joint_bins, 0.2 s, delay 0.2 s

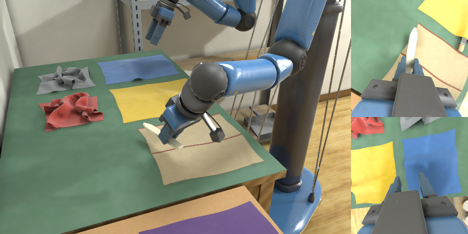R joints 4 -14 140 2 -98 -4, 413 -234 948, 47 0 -88, 0 -100 0, 50. L joints 24 15 88 35 -102 -85, 539 282 861, 21 -51 -83, -93 -36 -1, 21. Torso joints 687. Base. Camera 762 927 1312, -30 -81 -50, -93 36 -2

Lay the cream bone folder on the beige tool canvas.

128 128 128 128 128 128 136 130 127 127 125 115 104 0 128 128 128 128
